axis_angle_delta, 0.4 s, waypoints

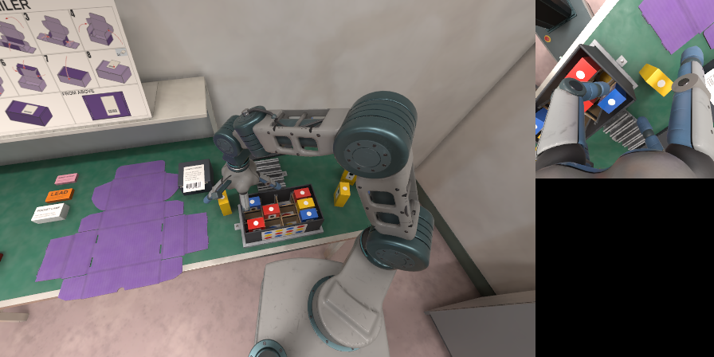R 350 289 133, 0 2 -100, 94 33 0, 71, tips 0 -46 157, 114 0 146, 0 45 157, -116 0 145. Base. Head 6 56. Camera 10 170 743, 56 6 -83, 11 -99 0

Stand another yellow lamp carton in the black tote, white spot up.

position: 0.5 6.8 -1.0; rotation: -0.17 -0.02 0.99 5.1; gripper: 7.7; thumb: 0.0 -0.2 0.0; index: 0.9 0.0 -0.7; middle: 0.0 0.3 0.0; ring: -0.8 0.0 -0.6
base: 0.0 0.0 0.0
